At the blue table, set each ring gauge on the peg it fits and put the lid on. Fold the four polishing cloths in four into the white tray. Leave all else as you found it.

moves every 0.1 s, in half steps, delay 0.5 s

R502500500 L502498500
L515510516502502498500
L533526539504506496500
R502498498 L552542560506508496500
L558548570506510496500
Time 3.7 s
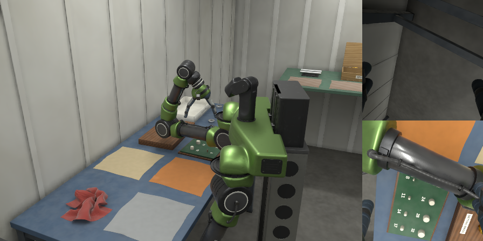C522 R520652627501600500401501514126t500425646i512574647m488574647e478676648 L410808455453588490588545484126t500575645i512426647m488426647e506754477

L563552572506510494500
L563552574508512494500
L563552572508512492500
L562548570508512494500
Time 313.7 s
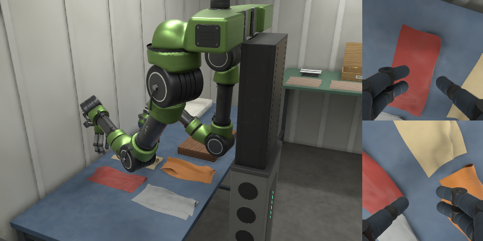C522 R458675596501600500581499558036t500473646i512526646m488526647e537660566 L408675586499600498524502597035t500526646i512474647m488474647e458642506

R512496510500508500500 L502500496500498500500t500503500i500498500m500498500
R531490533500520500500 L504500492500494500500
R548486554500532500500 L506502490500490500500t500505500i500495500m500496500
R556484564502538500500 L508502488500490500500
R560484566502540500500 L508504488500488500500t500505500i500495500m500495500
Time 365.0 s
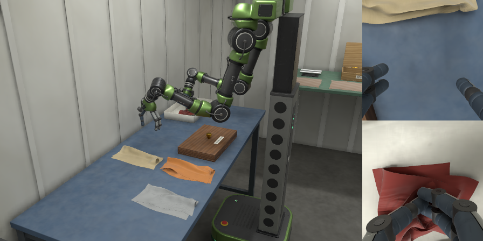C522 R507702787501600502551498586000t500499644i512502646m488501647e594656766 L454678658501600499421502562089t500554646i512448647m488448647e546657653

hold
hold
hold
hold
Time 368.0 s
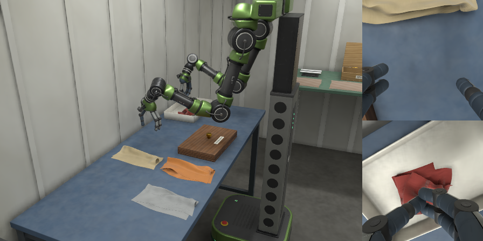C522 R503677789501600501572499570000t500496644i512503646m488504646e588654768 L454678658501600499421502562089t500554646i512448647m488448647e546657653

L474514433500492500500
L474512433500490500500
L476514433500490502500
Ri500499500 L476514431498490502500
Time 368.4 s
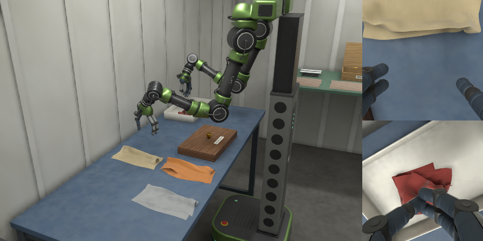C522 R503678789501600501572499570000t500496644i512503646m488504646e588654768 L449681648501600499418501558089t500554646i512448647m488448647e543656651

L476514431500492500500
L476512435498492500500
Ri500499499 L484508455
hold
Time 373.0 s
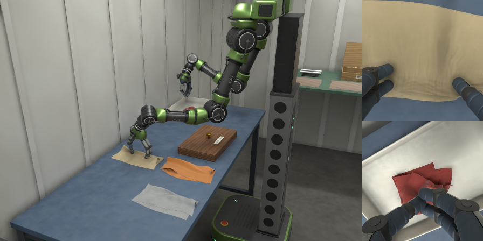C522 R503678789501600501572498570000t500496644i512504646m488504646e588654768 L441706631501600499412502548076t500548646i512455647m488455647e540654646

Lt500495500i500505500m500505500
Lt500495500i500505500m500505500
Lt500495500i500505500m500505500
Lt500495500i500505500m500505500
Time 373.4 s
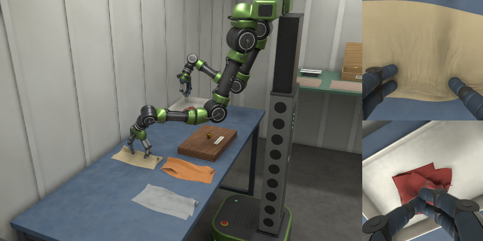C522 R503678789501600501572498570000t500496644i512504646m488504646e588654768 L441706631501600499412502548065t500542646i512460647m488460647e540654646

Lt500495500i500505500m500505500
Lt500495500i500505500m500505500
Lt500494500i500505500m500505500
Rt500501500 Lt500494500i500505500m500506500
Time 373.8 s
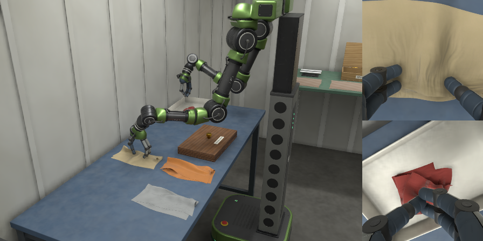C522 R503678789501600501572498570000t500496644i512504646m488504646e588654768 L441706631501600499412502548054t500537646i512466647m488465647e540654646

Lt500494500i500505500m500506500
Lt500494500i500505500m500506500
Rt500501499 Lt500494500i500505500m500506500
Lt500494500i500505500m500506500
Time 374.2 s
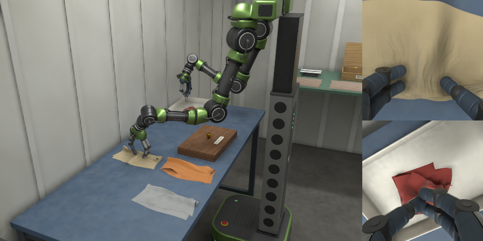C522 R503678789501600501572498570000t500496644i512504646m488504646e588654768 L441706631501600499412502548043t500531646i512471647m488471647e540654646

Lt500494500i500505500m500506500
Lt500494500i500505500m500506500
Lt500494500i500505500m500506500
Lt500494500i500505500m500506500
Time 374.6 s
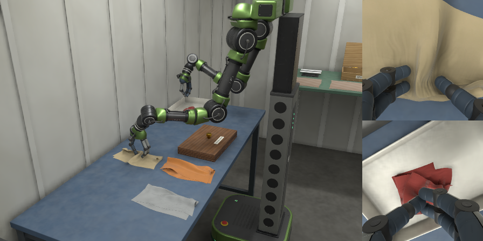C522 R503678789501600501572498570000t500496645i512504646m488504646e588654768 L441706631501600499412502548030t500524646i512477647m488477647e540654646

Lt500494500i500506500m500506500
Lt500494500i500506500m500506500
Lt500494500i500506500m500506500
Lt500494500i500506500m500506500
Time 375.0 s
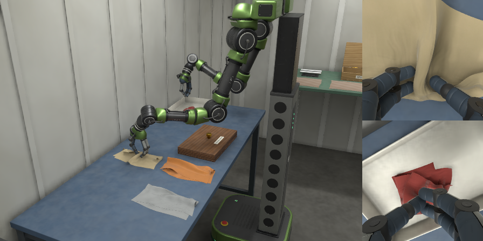C522 R503678789501600501572498570000t500495644i512504646m488504646e588654768 L441706631501600499412502548017t500517646i512482647m488484647e540654646

Lt500494499i500506499m500507499
Lt500493499i500507499m500508499
Lt500498499i500508499
Lm500504498
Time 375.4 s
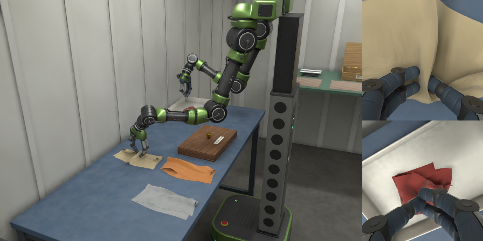C522 R503678789501600501572498570000t500495644i512504646m488504646e588654768 L441706631501600499412502548003t500510646i512488647m488491647e540654646

Rm500498500 Lt500492497i500506497m500508497
Lt500483492i500511494m500514493
Lt500476488i500516491m500519491
Rm500498499 Lt500474486i500519490m500522489
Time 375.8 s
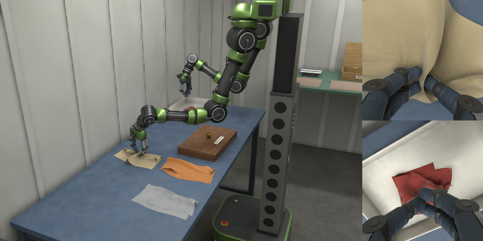C522 R503677789501600501572498570000t500495644i512504646m488504646e588654768 L441706631501600499412502548000t500508647i512491648m488492649e540654646

hold
Lt500475486
hold
hold
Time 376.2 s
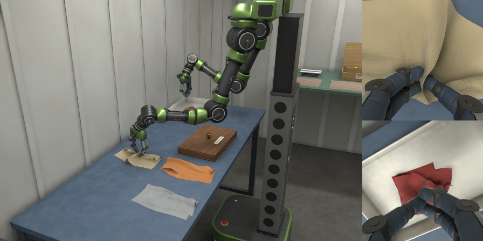C522 R503678789501600501572498570000t500495644i512504646m488503646e588654768 L441706631501600499412502548000t500508647i512493648m488493648e540654646

Lt500480489i500514493m500516492
Lt500503497i500493499m500495498
Lt500527500i500476500m500474499
Lt500533500i500463499m500468499
Lt500534500i500467499m500471500
Lt500526498i500480499m500479499
hold
Lt500504499
Lt500498501
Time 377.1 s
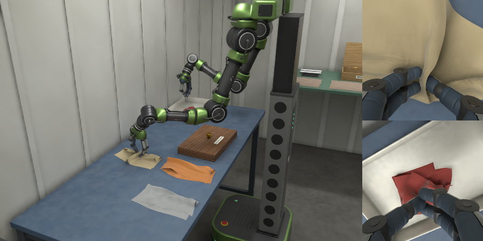C522 R503678789501600501572498570000t500495644i512504646m488503646e588654768 L442706631502600499412502548008t500513645i512487647m488488647e540654646

hold
hold
Lt500499500
hold
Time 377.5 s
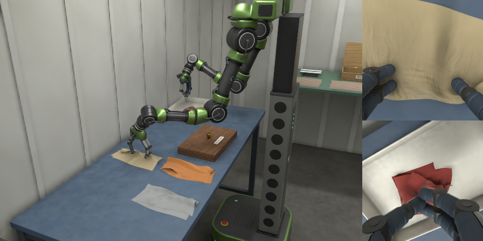C522 R503678789501600501572498570000t500495644i512504646m488503646e588654768 L442706631501600499412502548075t500549645i512456647m488457647e540654646

hold
L502486502
L502474502
Ri500498500 L502464500
L502460500
L502456498
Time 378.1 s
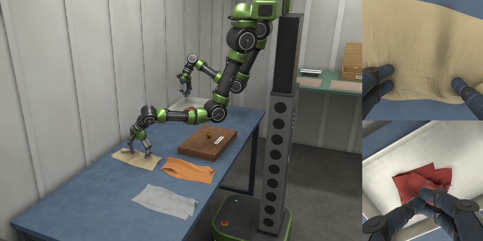C522 R503677789501600501572498570000t500495644i512504646m488503646e588654768 L441706631501600499412502548075t500547646i512455647m488455647e540654646

L500452496
L498444490
L498438488
L496432486
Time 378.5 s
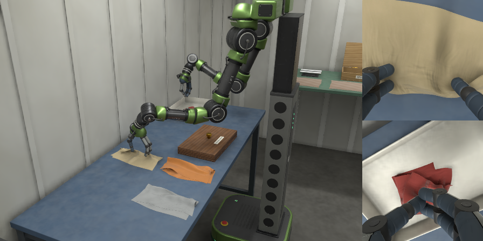C522 R503678789501600501572498570000t500495644i512503646m488503646e588654768 L441702631501600499412502548075t500547646i512455647m488455647e539654646

L495430484
L495428482
L495432484
L498450490
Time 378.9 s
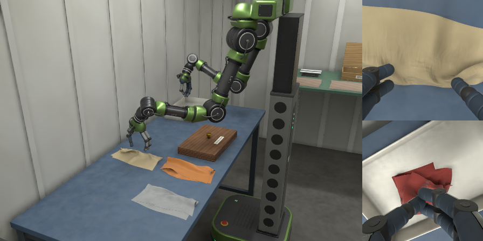C522 R503678789501600501572498570000t500495644i512503646m488503646e588654768 L441693630501600499412501548075t500547646i512455647m488455647e538654646

hold
hold
hold
hold
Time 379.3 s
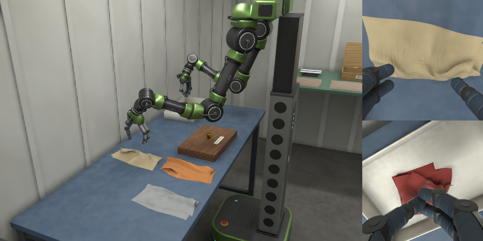C522 R503678789501600501572498570000t500495644i512503646m488503646e588654768 L440682627501600499412501548075t500547646i512455647m488455647e534652644

hold
hold
hold
L504500500
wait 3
R512498510500502500500 L517494541500512500500
R521498517500504500500i500499499 L531492581500526500500
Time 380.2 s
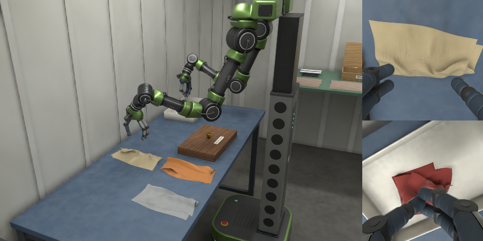C522 R503678789501600501572498570000t500495644i512503646m488503646e588654768 L439677626501600499412502548075t500547646i512455647m488455647e532651643

R529498525500506500500t500499500i500501500m500501500 L544490615500536502500
R531498527500508502500t500496500i500504500m500504500 L548490620500540502500
R531498527500508500500t500491501i500508501m500508501 L548488622502540500500
R531498525500508500500t500493501i500506501m500506501 L546490620502540498500
R529496525500508500500t500494501i500506501m500506501 L546490620502540498500
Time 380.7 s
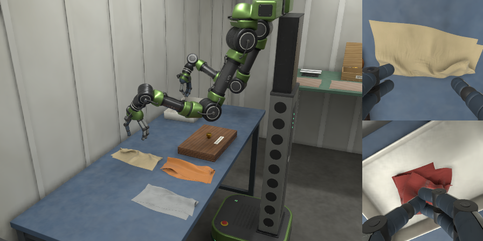C522 R503677789501600501572498570000t500495644i512503646m488503646e588654768 L440677627501600499413502549075t500547646i512455647m488455647e532651643

R529496525500508500500t500496500i500505500m500505500 L544492621502540500500
R529496525500506500500 L546490620502540500500
R531498525500506500500t500498500i500503499m500503499 L546490620500540500500
R531498525500506500500i500502500m500502500 L548490620500540500500
